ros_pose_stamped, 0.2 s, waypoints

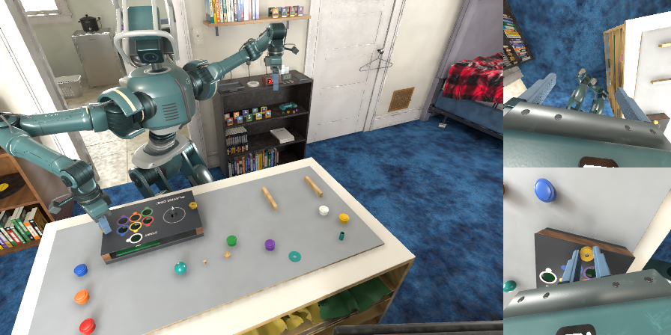R 212 -483 937, 1 0 -100, -99 17 -1, 23. L 370 347 1172, 0 0 -100, 50 -86 0, 110. Base. Camera 923 -722 1573, -44 68 -58, 85 53 -2
right_pose: {position: {x: 0.2124, y: -0.4831, z: 0.9371}, orientation: {x: -0.643, y: 0.765, z: -0.001, w: 0.003}}
right_gripper: {position: 0.0230}
left_pose: {position: {x: 0.3704, y: 0.3469, z: 1.1719}, orientation: {x: 0.966, y: 0.260, z: 0.001, w: 0.002}}
left_gripper: {position: 0.1100}
base: {forward: 0.0000, left: 0.0000, turn_left: 0.000}

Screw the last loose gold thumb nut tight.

right_pose: {position: {x: 0.2124, y: -0.4831, z: 0.9372}, orientation: {x: -0.520, y: 0.854, z: -0.002, w: 0.003}}
right_gripper: {position: 0.0000}
left_pose: {position: {x: 0.3704, y: 0.3468, z: 1.1718}, orientation: {x: 0.966, y: 0.260, z: 0.000, w: 0.002}}
base: {forward: -0.0001, left: -0.0001, turn_left: 0.000}
